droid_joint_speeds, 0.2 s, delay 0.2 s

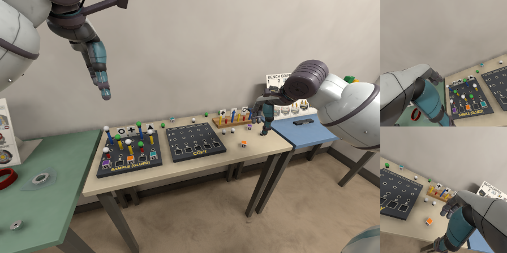R joints 6 70 44 127 57 -91 47, 538 -574 1000, -1 1 -100, 87 -49 -2, 64, tips 22 11 154, 34 93 155, 9 97 155. L joints 118 19 -54 105 55 -115 65, 717 -41 1208, 0 0 -100, -100 0 0, 119, tips 22 14 152, 30 -130 154, 6 -130 154. Torso joints 381. Base. Camera 229 -45 1350, 71 -42 -56, -50 -86 0

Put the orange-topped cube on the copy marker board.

[0.12, 0.44, -0.84, -0.27, -0.25, 0.34, 0.91, 0.66, 0.000, 0.038, 0.000, 0.000, -0.006, 0.000, 0.000, -0.024, 0.000, 0.00, 0.00, 0.00, 0.00, 0.00, 0.00, 0.00, 0.00, 0.000, 0.000, 0.000, 0.000, 0.000, 0.000, 0.000, 0.000, 0.000, 0.000, 0.000, 0.000, 0.00]
